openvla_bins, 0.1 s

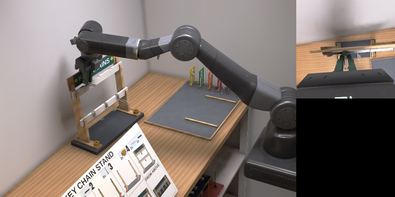R -244 -74 1755, -14 77 62, 57 -45 68, 13. Base. Camera 1107, -8 -86 -51

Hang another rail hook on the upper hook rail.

128 129 129 128 129 128 0 128 128 128
